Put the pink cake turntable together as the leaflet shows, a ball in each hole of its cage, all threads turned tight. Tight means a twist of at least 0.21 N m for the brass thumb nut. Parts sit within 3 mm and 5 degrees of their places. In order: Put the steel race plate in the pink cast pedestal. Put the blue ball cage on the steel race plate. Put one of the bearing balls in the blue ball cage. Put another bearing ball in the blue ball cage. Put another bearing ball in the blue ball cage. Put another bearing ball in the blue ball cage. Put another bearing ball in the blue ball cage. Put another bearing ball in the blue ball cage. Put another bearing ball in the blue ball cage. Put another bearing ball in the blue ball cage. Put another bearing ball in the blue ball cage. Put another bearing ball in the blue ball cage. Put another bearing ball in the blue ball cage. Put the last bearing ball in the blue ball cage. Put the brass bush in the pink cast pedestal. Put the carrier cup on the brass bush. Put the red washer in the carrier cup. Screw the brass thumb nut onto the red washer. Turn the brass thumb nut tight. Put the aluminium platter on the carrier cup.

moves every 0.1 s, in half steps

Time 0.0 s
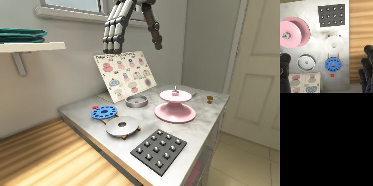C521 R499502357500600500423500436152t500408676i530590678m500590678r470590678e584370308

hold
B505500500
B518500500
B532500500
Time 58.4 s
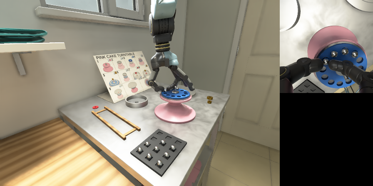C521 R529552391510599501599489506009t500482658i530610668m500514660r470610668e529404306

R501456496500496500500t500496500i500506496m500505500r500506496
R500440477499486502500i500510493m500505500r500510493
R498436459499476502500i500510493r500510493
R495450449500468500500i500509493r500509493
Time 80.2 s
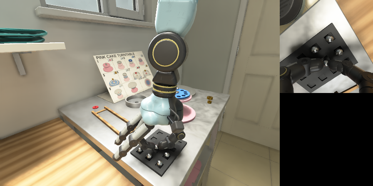C521 R510574327489599499402489485008t500482658i530617664m500514661r470613666e544394322

R516448525500492497500i500498501m500496498r500497502
R528436543500486497500i500494504
R536432559501482496500
R539432564501480496500
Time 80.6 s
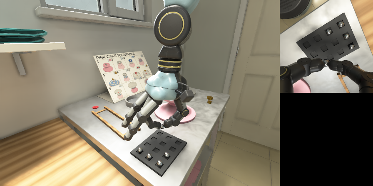C521 R516560337492600498404492474008t500482658i530611667m500514660r470611667e557383325

R540438570501478496500
R544444575501478496500
R547454580502476494500e565476526
R549464581502476494500e555484526
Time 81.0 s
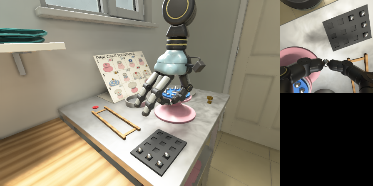C521 R525550351495600498409495459008t500482658i530611668m500514660r470611667e574376331

R549478579502476494500
R547492577502476494500
R541502568502480494500
R534506558502484497500
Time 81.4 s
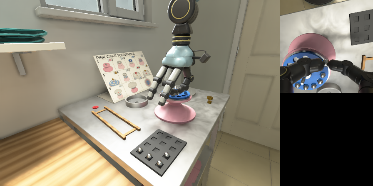C521 R536547369499600499419499442008t500482658i530611668m500514660r470611667e583376339

R524514541502488497500
R517522528501490498500
R508526513
R502520504503500500500
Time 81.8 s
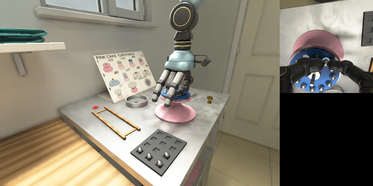C521 R539552375500600499422499437008t500482658i530611668m500514660r470611667e584379345

R500510500
hold
hold
hold
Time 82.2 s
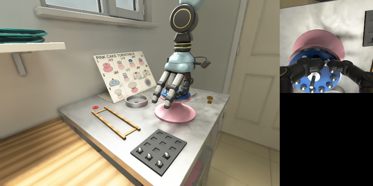C521 R539553375500600500422500438008t500482658i530611668m500514660r470611667e582380344

Rt500502499m500497499
Rt500501500m500499500
Rt500499500m500501500
R501496498
